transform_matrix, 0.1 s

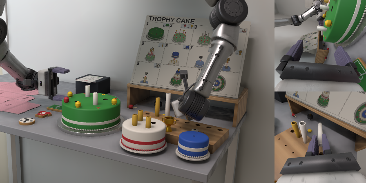R -103 -281 90, 93 -23 -28, -12 -93 34, 14. L 148 97 110, -64 -77 0, 0 0 -100, 94. Base. Camera -1219 235 465, 92 -29 -26, -29 -96 4
right matrix: 0.340 -0.125 0.932 -0.103 0.284 -0.931 -0.228 -0.281 0.897 0.342 -0.281 0.090; gripper: 0.014
left matrix: -0.767 -0.001 -0.641 0.148 0.641 0.000 -0.767 0.097 0.001 -1.000 0.000 0.110; gripper: 0.094
base: 0.000 0.000 0.000

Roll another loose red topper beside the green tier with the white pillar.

right matrix: 0.399 -0.141 0.906 -0.107 0.219 -0.945 -0.244 -0.265 0.891 0.295 -0.346 0.126; gripper: 0.010
left matrix: -0.767 -0.001 -0.641 0.148 0.641 0.000 -0.767 0.096 0.001 -1.000 0.000 0.110
